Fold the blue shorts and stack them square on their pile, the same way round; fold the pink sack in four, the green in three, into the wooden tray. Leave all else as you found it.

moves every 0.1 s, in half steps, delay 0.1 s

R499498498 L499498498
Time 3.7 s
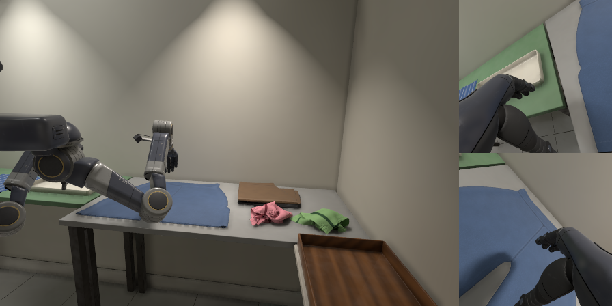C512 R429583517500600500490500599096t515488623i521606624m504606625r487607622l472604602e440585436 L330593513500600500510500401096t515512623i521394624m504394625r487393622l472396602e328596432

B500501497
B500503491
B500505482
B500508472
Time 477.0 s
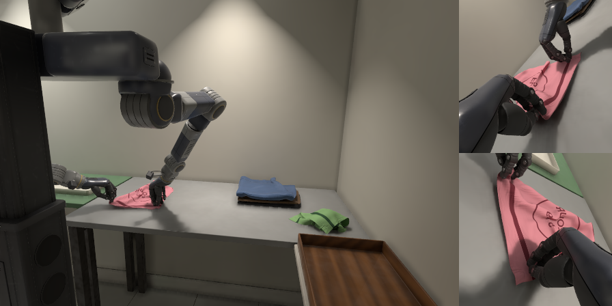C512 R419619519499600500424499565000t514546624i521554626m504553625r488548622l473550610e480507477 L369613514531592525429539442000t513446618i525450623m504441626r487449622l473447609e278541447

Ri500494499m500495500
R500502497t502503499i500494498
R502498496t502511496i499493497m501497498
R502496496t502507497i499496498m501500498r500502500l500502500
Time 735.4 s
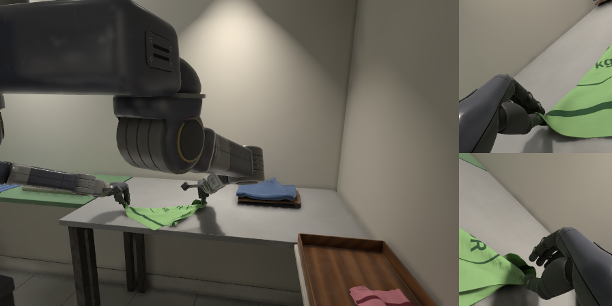C512 R470610515490591541477458588026t515527624i521568626m504567625r488568622l473570609e509543405 L391612504511591539475541412000t513457625i521448626m505450626r487453621l472451609e318551415

R502486493l500503500
R504488495i500502500
hold
hold
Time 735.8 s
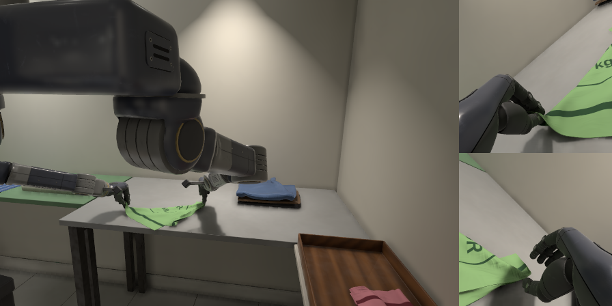C512 R471608515490591541477458588033t515523624i521571626m504571625r487572622l473573609e510542404 L391612504511591539475541412000t513457625i521448626m505450626r487453621l472451609e318551415

hold
hold
R498496494
R497496492
hold
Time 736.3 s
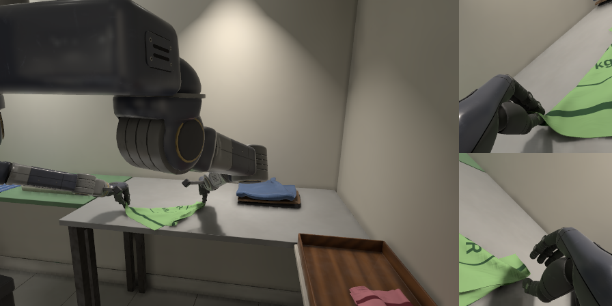C512 R471608515490591541477458588034t515523624i521571626m504572625r487572622l473573609e510543404 L391612504511591539475541412000t513457625i521448626m505450626r487453621l472451609e318551415

hold
hold
R497488492t500498500i500501500m500501500r500501500l500501500
R496476491501502502500t500496500i500503500m500503500r500503500l500503500
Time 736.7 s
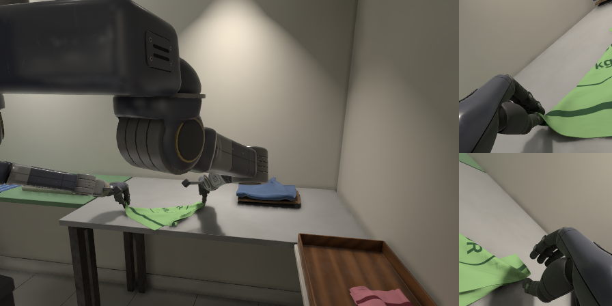C512 R471607514490591541477458588034t515522624i521571626m504572625r487572622l473574609e511544403 L391612504511591539475541412000t513457625i521448626m505450626r487453621l472451609e318551415

R498464487502504503500l500503500
R500456483504504502500t500496500i500504500m500503500r500503500l500504500
R496462478506506501500m500502500r500502500
R493474473506508501500
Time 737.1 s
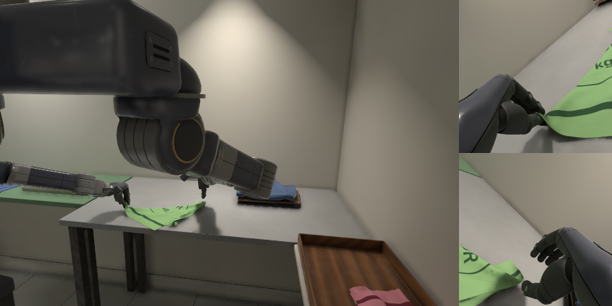C512 R470599511490589544481455587043t515518624i521576626m504575625r487576622l472578609e514552396 L391612504511591539475541412000t513457625i521448626m505450626r487453621l472451609e318551415

R485488466506510501500m500501500
R477496462506510501500
R467500458504512499500e471560464
R459502453504512499500
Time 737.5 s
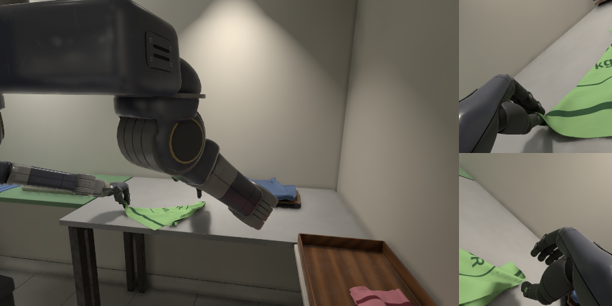C512 R465597504493588548488452587044t515517624i521576626m504576625r487576622l472578609e510566387 L391612504511591539475541412000t513457625i521448626m505450626r487453621l472451609e319551415

R452502451506512501500
R448502449506514501500
R447504447504516499500
R447504447504516499500
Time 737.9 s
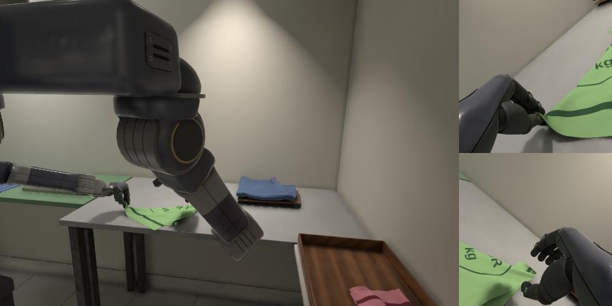C512 R455598493498586551498449586044t515517624i521576626m504576625r487576622l472579609e499578378 L391612504511591539475541412000t513457625i521448626m505450626r487453621l472451609e319551415

R451504449506514498500
R455504451506514498500e463524477
R455508451506516498500e465518483
R455512451506518498500e465514486
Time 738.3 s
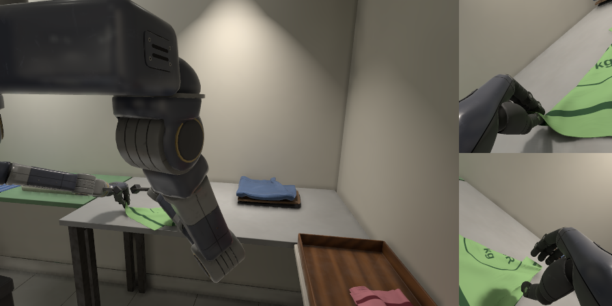C512 R444599482505584555507445583044t515517624i521576626m504576625r487576622l472579609e490585372 L391612504511591539475541412000t513457625i521448626m505450626r487453621l472451609e319551415

R455520451506520498500e464512492
R455528451506522495500e466508500
R456534453506522495500e468504506
R459536458505520496500e469500512
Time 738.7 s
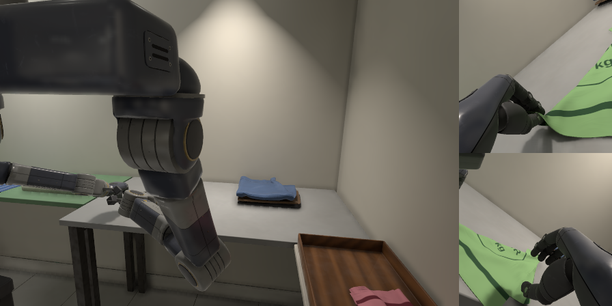C512 R435605472516581557519441578044t515517624i521576626m504576625r487576622l472579609e482587371 L391612504511591539475541412000t513457625i521448626m505450626r487453621l472451609e319551415

R468540466503514498500e475498516
R475542476503510498500
R486540488502506499500
R495534496
